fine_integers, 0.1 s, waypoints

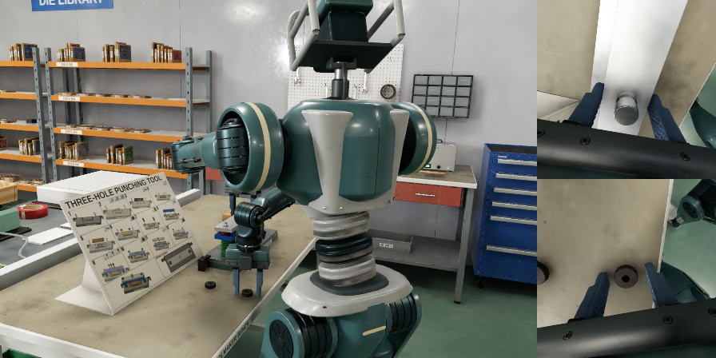R 225 117 15, 0 0 -100, -59 -81 0, 48. L 527 -15 128, -1 -1 -100, -76 -65 2, 58. Base. Camera -782 631 561, 85 -48 -21, -49 -87 2
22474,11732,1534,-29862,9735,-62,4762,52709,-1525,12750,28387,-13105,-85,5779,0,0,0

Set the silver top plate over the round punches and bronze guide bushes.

22490,11742,1632,-29836,9902,-69,4762,52680,-1527,12936,28496,-13148,60,4787,8,-34,-4
